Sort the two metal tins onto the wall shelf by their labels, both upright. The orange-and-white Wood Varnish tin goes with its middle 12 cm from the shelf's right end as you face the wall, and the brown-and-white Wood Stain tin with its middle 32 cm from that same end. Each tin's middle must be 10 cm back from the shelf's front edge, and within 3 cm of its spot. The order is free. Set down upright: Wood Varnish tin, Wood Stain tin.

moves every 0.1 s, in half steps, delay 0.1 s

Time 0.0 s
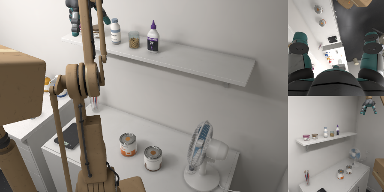C537 R445587475500600500404500472133t500420620i570540620m430540620e454604406

hold
R503514505500504500500
R504540514500512500500
R508566523500520500500
R510586530500526500500
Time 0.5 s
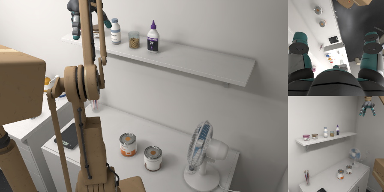C537 R446593477500600500403500478133t500420620i570540620m430540620e455602399

R510600538500530500500
R511606541500532500500
R511606541502534501500
R512606539502532499500
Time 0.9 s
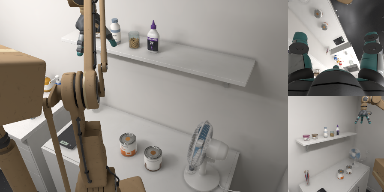C537 R448614484500600499400500500133t500420620i570540620m430540620e456600387

R512606539501532498500
R511608541500532500500
R511608543500532500500
R511606541500532500500
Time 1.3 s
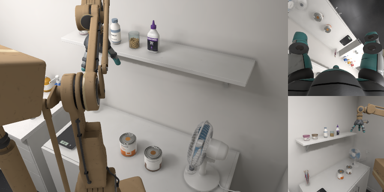C537 R450637493500600500403500523133t500420620i570540620m430540620e457600385

R512606539500534500500
R512606539500532500500
R511606541500532500500
R511606541500532500500
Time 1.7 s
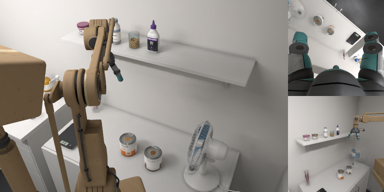C537 R453660501500600500411500545133t500420620i570540620m430540620e457600391

R511606541500532500500
R512606539501532498500
R512606539501532498500
R512606539500532500500
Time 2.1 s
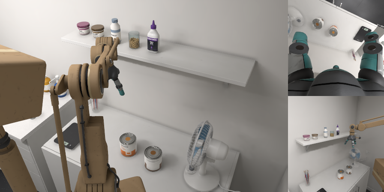C537 R455682510500600500424500565133t500420620i570540620m430540620e457603403

R511606541500532500500
R511606541500532500500
R511608541502532501500
R512608539502532501500
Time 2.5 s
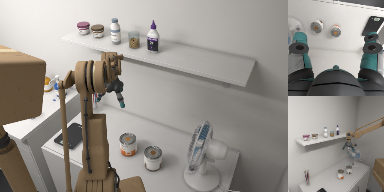C537 R457705518500600500442500581133t500420620i570540620m430540620e457609418

R510606538500532500500
R510606538500532500500
R511606541500532500500
R512606539500532500500
